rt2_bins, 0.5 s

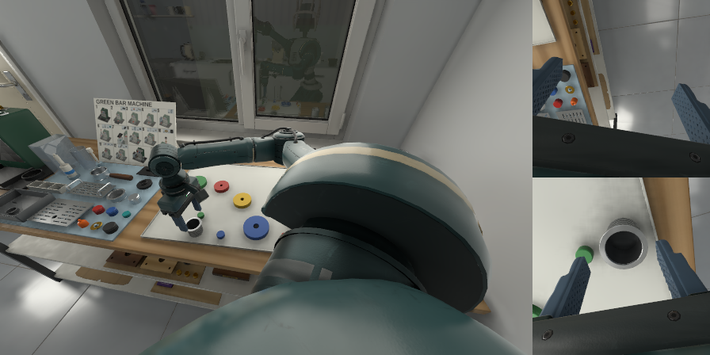R 437 -249 80, 0 -1 -100, -28 96 -1, 67. L 480 31 352, 0 0 -100, 0 100 0, 110. Base. Head -60 40. Camera 72 -74 518, 38 -66 -64, -87 -50 0

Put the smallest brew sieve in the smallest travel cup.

0 129 130 107 128 128 128 101 128 128 128 128 128 128 0 128 128 128 128 128
